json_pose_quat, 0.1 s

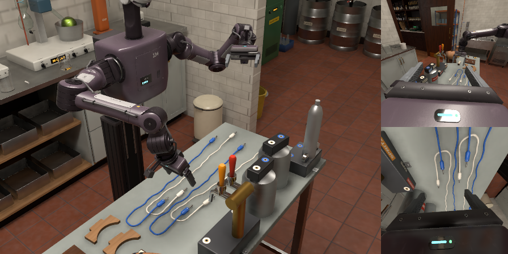R 538 -286 178, 2 42 -91, -100 3 -1, 100. L 481 179 434, 42 -90 -13, -91 -41 -7, 107. Base. Camera 1248 -1088 1041, -54 66 -52, 78 63 -2
{"right": {"position": [0.538, -0.286, 0.178], "rotation": [0.156, -0.682, 0.700, 0.144], "gripper": 0.100}, "left": {"position": [0.481, 0.179, 0.434], "rotation": [0.334, 0.619, -0.426, 0.569], "gripper": 0.107}, "base": [0.000, 0.000, 0.000]}

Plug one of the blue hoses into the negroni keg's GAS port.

{"right": {"position": [0.537, -0.293, 0.143], "rotation": [0.173, -0.685, 0.696, 0.131], "gripper": 0.060}, "left": {"position": [0.499, 0.189, 0.403], "rotation": [0.307, 0.670, -0.417, 0.532], "gripper": 0.067}}
